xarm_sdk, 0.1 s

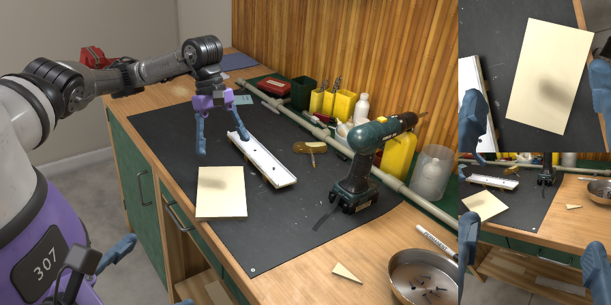R 389 -47 1097, 37 88 -30, 83 -46 -31, 100. L 353 407 1015, 28 -25 -93, -71 -70 -3, 100. Camera 571 -353 1513, -22 81 -55, 97 26 0
right.set_servo_cartesian([389.1, -47.4, 1097.0, -134.1, -64.3, 18.4])
right.set_gripper_position(850)
left.set_servo_cartesian([352.6, 406.9, 1015.1, -178.1, -22.1, -46.4])
left.set_gripper_position(850)

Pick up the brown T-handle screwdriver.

right.set_servo_cartesian([389.1, -47.5, 1097.0, -134.1, -64.3, 18.4])
left.set_servo_cartesian([346.1, 407.1, 1003.3, -180.0, -20.0, -49.2])
